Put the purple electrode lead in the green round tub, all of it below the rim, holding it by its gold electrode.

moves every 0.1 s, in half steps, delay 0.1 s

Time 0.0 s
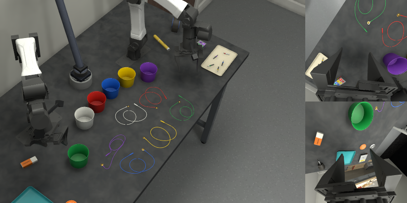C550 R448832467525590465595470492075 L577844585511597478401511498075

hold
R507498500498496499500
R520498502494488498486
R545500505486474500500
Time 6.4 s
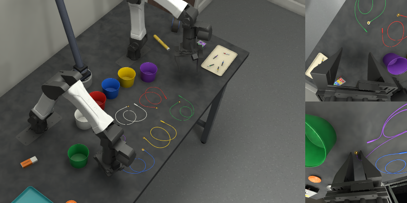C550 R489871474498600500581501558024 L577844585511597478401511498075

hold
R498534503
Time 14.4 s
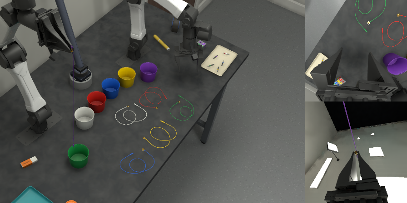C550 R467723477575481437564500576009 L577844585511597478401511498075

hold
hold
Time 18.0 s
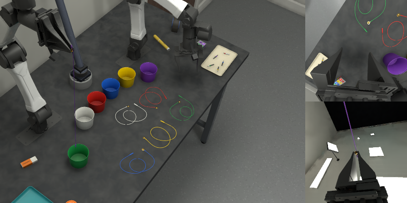C550 R467723477575481437564500576009 L577844585511597478401511498075

hold
hold
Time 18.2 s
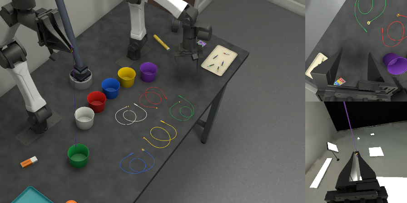C550 R467723477575481437564500576009 L577844585511597478401511498075

hold
hold
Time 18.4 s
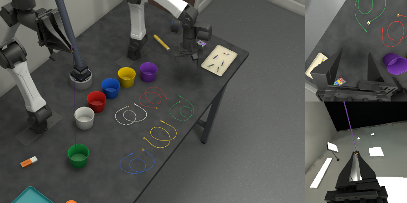C550 R467723477575481437564500576009 L577844585511597478401511498075

hold
hold
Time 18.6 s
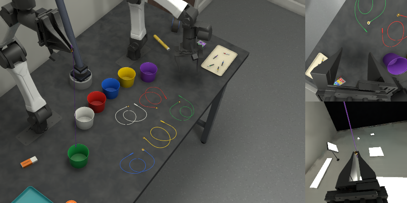C550 R467723477575481437564500576009 L577844585511597478401511498075

hold
hold
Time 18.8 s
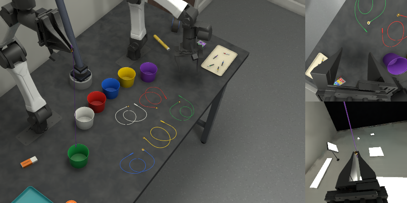C550 R467723477575481437564500576009 L577844585511597478401511498075

hold
hold
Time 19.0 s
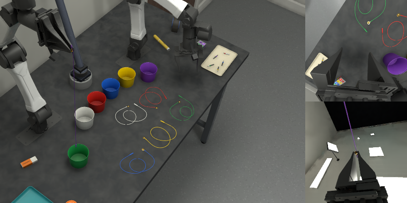C550 R467723477575481437564500576009 L577844585511597478401511498075

hold
hold
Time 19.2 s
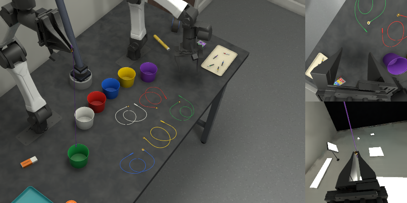C550 R467723477575481437564500576009 L577844585511597478401511498075

hold
hold
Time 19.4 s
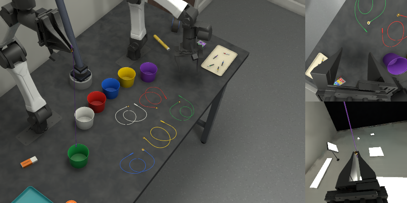C550 R467723477575481437564500576009 L577844585511597478401511498075

hold
hold
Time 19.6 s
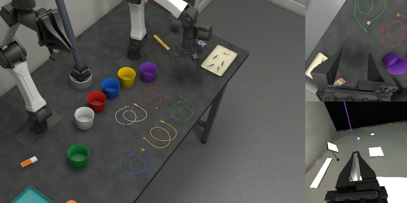C550 R467723477575481437564500576009 L577844585511597478401511498075

hold
hold
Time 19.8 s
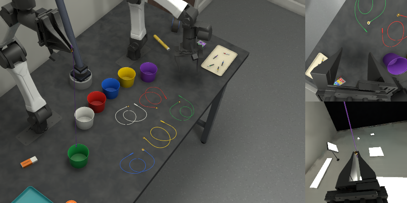C550 R467723477575481437564500576009 L577844585511597478401511498075

hold
hold
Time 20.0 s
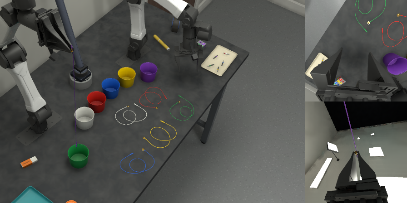C550 R467723477575481437564500576009 L577844585511597478401511498075

hold
hold
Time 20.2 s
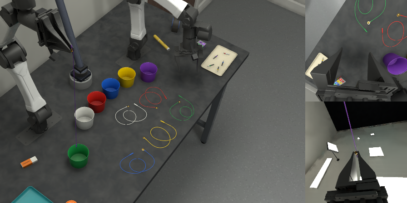C550 R467723477575481437564500576009 L577844585511597478401511498075

hold
hold
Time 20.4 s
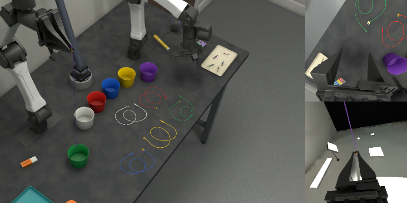C550 R467723477575481437564500576009 L577844585511597478401511498075

hold
hold
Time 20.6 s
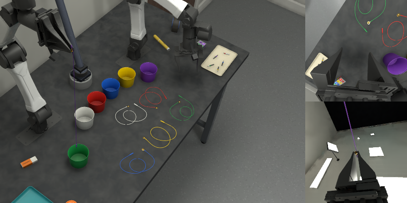C550 R467723477575481437564500576009 L577844585511597478401511498075

hold
hold
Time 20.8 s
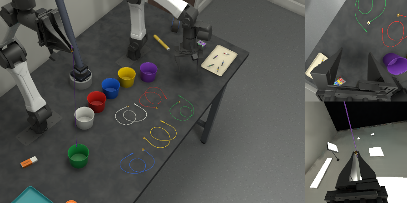C550 R467723477575481437564500576009 L577844585511597478401511498075

hold
hold
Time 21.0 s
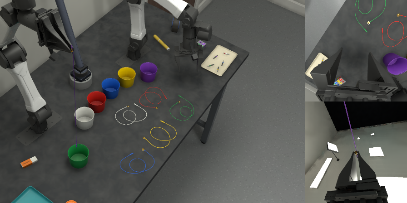C550 R467723477575481437564500576009 L577844585511597478401511498075

hold
R501510498503500502500
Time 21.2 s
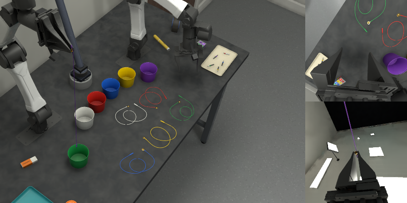C550 R467723477575481437564500576009 L577844585511597478401511498075

R501522498507500507500
R500544500512500514500
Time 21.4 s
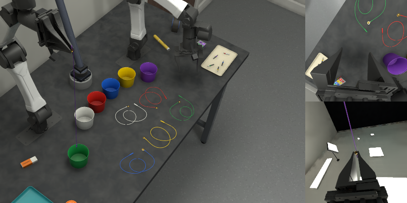C550 R467724476575482437564500576009 L577844585511597478401511498075

R497564500518500520500
R498588499524500529500
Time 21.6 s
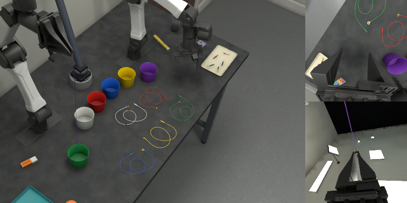C550 R467729477576489436564500576009 L577844585511597478401511498075

R501608498529500535500
R502620501534500539500
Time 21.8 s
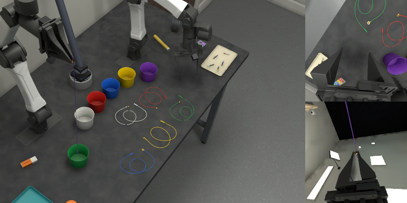C550 R467737476577501436564500577009 L577844585511597478401511498075

R500628500534500542500
R499628502534500539500
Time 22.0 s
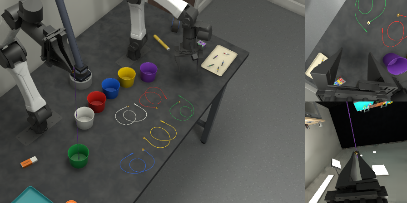C550 R467748476575518437564500576009 L577844585511597478401511498075

R499632502530502536500
R500630503529502535500
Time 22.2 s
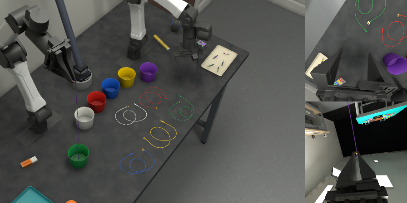C550 R466760477572533439565500576009 L577844585511597478401511498075

R501634498530504536500
R499630502530506534500
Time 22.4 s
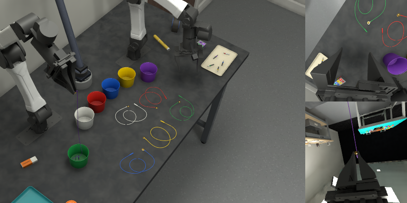C550 R467772476567546442565500576009 L577844585511597478401511498075

R498630503528506533500
R495628504526506529500
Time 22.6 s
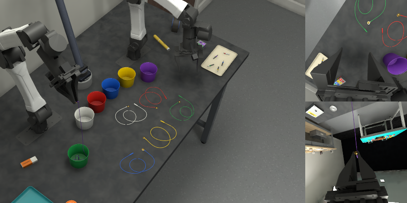C550 R467784476560559446567500575009 L577844585511597478401511498075

R495630504525508527500
R496628502523508523500
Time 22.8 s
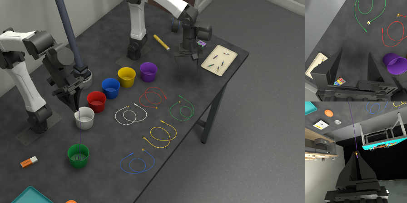C550 R467796477554568451568500574009 L577844585511597478401511498075

R497628500521508522500
R499628502519506518500
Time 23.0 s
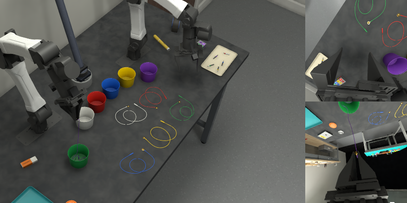C550 R466808477547576454570500572009 L577844585511597478401511498075

R497628500517506517500
R497622500514504515500
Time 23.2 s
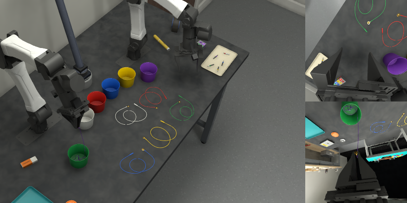C550 R466820477542581458571500570009 L577844585511597478401511498075

R497610500512504514500
R498592499510502510500
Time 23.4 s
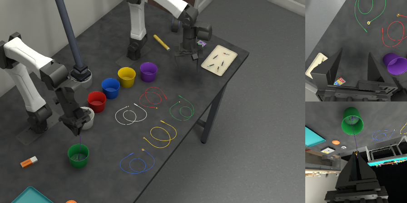C550 R466831477537584462572500570009 L577844585511597478401511498075

R498574499509502509500
R500554500
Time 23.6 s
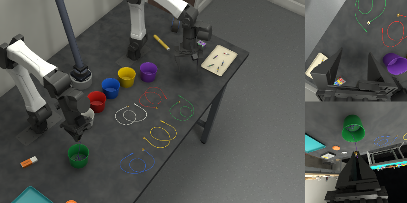C550 R466839477534587464572500569009 L577844585511597478401511498075

R499536502
R498520499
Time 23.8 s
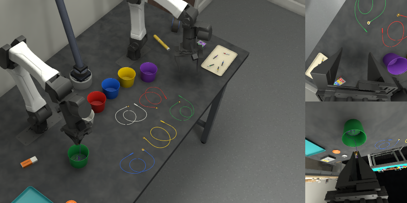C550 R466843477533588465572500569009 L577844585511597478401511498075

hold
R500504500
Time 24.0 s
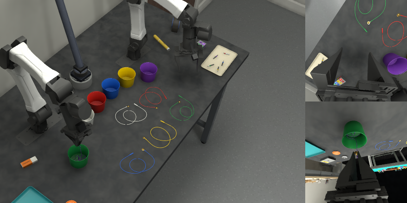C550 R466845477533588465572500569009 L577844585511597478401511498075

hold
hold
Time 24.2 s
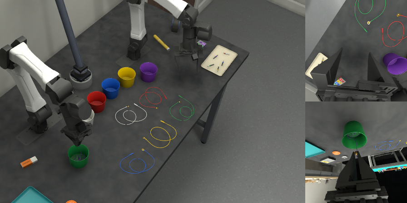C550 R466845477533588465572500569009 L577844585511597478401511498075

hold
R500502500
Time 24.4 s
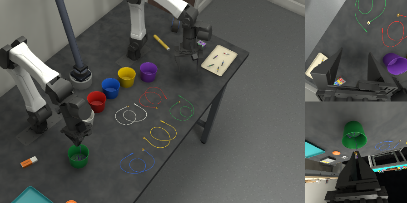C550 R466845477533588465572500569009 L577844585511597478401511498075

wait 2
R500512497
R503528495502500501500
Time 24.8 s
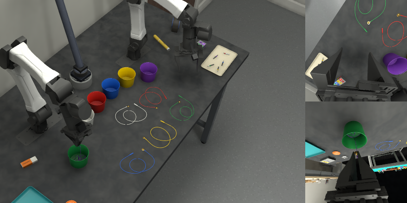C550 R466845477533588465572500569009 L577844585511597478401511498075

R506552492503500502500
R508572486503500502500
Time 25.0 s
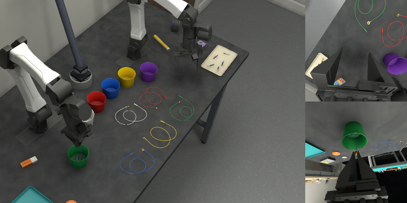C550 R466847477533588465572500569009 L577844585511597478401511498075

R506580487503500502500
R504572491503500502500
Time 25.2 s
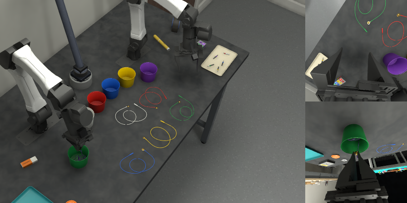C550 R467853476532589466572500569009 L577844585511597478401511498075

R502554497503500502500
R501536498
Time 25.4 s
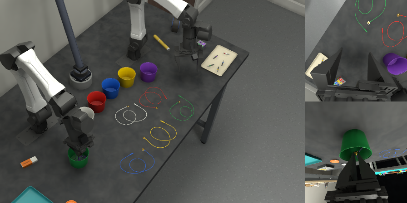C550 R468860475531589467572500569009 L577844585511597478401511498075

R500522500
R499512502502500501500
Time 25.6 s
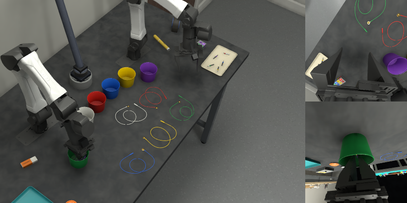C550 R468863474531589468573500569009 L577844585511597478401511498075

hold
R497504500
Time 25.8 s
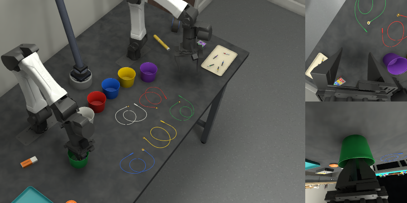C550 R468864474531590468572500569009 L577844585511597478401511498075

R497504500502500501510
R499504502502500501507
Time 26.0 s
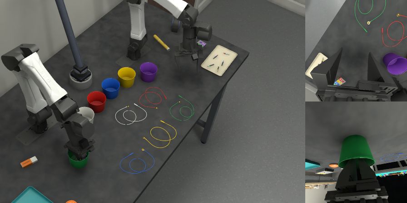C550 R468864474531590468573500569009 L577844585511597478401511498075

hold
hold
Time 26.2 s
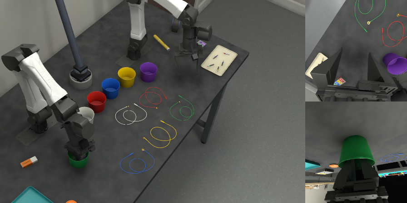C550 R468865474530590468572500569016 L577844585511597478401511498075

hold
R500494500
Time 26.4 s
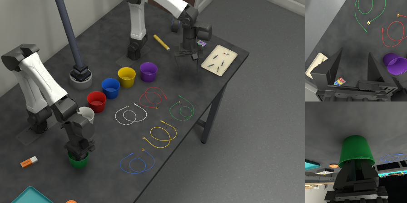C550 R468865474530590468573500569016 L577844585511597478401511498075

R500482500500500500500
R500456500500500497500
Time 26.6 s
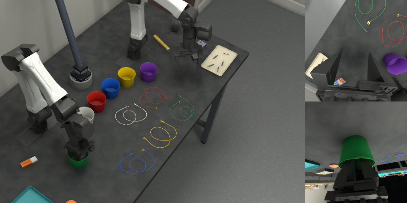C550 R468864474530590468573500569016 L577844585511597478401511498075

R498428499496500495511
R493404507495500494500
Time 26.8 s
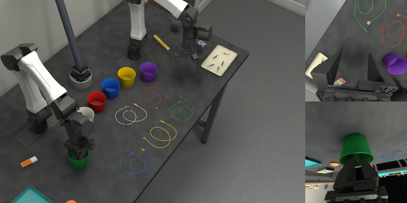C550 R467860475530590468573500569016 L577844585511597478401511498075

R480394520495500494536
R472396529495500497500
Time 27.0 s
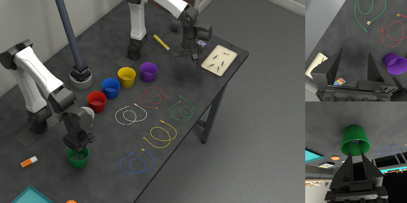C550 R467851475532588466572500569039 L577844585511597478401511498075

R470406532495500497510
R475426524
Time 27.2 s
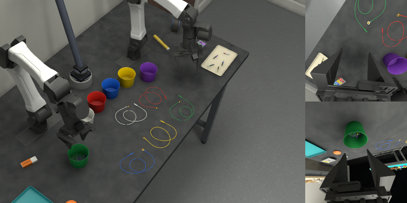C550 R464841478534587465572500569060 L577844585511597478401511498075

R484448516
R493470507498500499500
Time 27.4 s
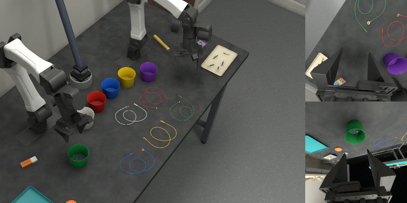C550 R462835480534587464572500569060 L577844585511597478401511498075

hold
hold
